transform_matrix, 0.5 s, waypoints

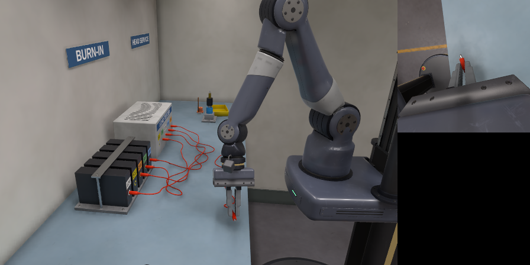R 366 170 47, -3 37 -93, 100 8 0, 9. Camera 446 864 557, 3 -93 -37, -100 -3 1
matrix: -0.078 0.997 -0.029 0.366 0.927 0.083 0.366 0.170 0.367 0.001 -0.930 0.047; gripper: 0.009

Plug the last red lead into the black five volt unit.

matrix: 0.259 0.960 0.102 0.407 0.894 -0.278 0.351 0.149 0.366 0.000 -0.931 0.083; gripper: 0.000
